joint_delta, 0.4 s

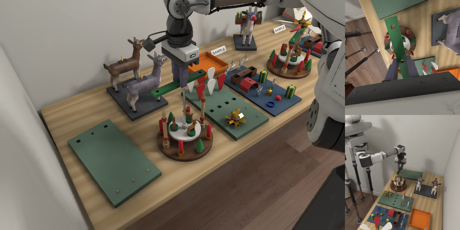R joints 39 106 -83 119 -73 88 -25, 623 162 252, 1 1 -100, 96 27 1, 23. Torso joints 669. Base. Camera 43 370 679, 71 -22 -67, -33 -94 -4

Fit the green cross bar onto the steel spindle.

R545490518556503506520477 T502 B500500500
